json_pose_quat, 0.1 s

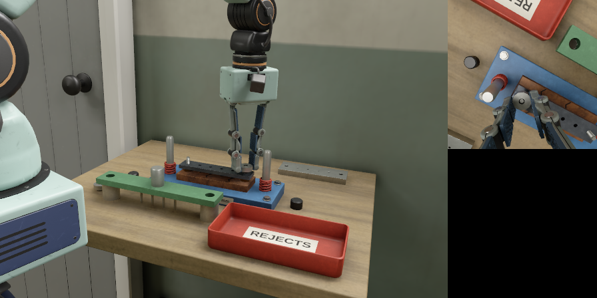R 485 -58 82, 0 -1 -100, -88 47 -1, 25. Base. Camera -134 -499 355, 74 59 -31, 63 -77 3
{"arm": {"position": [0.485, -0.058, 0.082], "rotation": [0.000, 0.516, -0.857, 0.003], "gripper": 0.025}, "base": [0.000, 0.000, 0.000]}

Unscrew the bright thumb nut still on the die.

{"arm": {"position": [0.483, -0.057, 0.082], "rotation": [0.002, 0.705, -0.709, 0.003], "gripper": 0.000}}
